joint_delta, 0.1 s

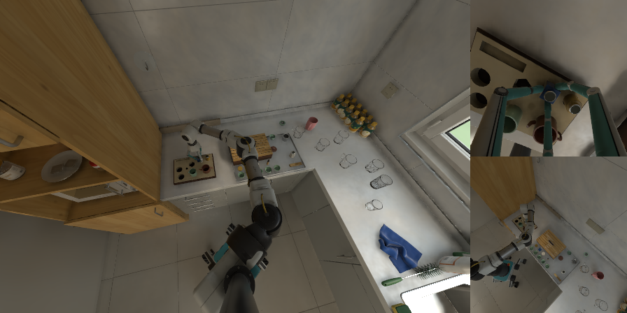R joints 79 41 -82 59 -98 84 -37, 662 -291 52, -1 0 -100, -58 -82 0, 30, tips 0 -18 197, 21 10 199, -20 10 199. Torso joints 364. Base. Head -46 59. Camera 52 -58 1074, 36 -37 -86, -72 -70 0

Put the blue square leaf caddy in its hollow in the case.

R499500500499500499500494t500501500i500500501m500500501 B500500500
